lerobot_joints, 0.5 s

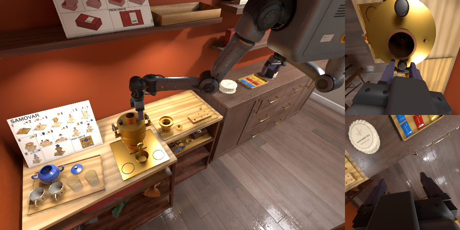R joints -15 6 -5 120 25 -97 -15, 367 -270 1108, 16 -1 -99, -7 -100 0, 94. L joints 8 17 66 70 15 -90 6, 218 710 1031, 0 -1 -100, 100 -3 0, 40. Torso joints 743. Base. Camera -565 763 1732, 71 -22 -67, -28 -96 3
{"right_j1.pos": -14.8, "right_j2.pos": 5.8, "right_j3.pos": -5.0, "right_j4.pos": 120.2, "right_j5.pos": 25.5, "right_j6.pos": -96.5, "right_j7.pos": -14.7, "right_grip.pos": 100, "left_j1.pos": 8.0, "left_j2.pos": 17.4, "left_j3.pos": 65.9, "left_j4.pos": 70.2, "left_j5.pos": 15.2, "left_j6.pos": -90.0, "left_j7.pos": 6.0, "left_grip.pos": 43, "t1.pos": 742.6, "forward.pos": 0.0, "left.pos": 0.0, "turn_left.pos": 0.0}

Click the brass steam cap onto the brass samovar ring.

{"right_j1.pos": -14.8, "right_j2.pos": 5.8, "right_j3.pos": -4.8, "right_j4.pos": 120.2, "right_j5.pos": 25.5, "right_j6.pos": -96.6, "right_j7.pos": -14.8, "right_grip.pos": 100, "left_j1.pos": 5.7, "left_j2.pos": 14.0, "left_j3.pos": 62.3, "left_j4.pos": 82.0, "left_j5.pos": 15.6, "left_j6.pos": -97.6, "left_j7.pos": 5.9, "left_grip.pos": 43, "t1.pos": 742.6, "forward.pos": 0.0, "left.pos": -0.1, "turn_left.pos": 0.0}
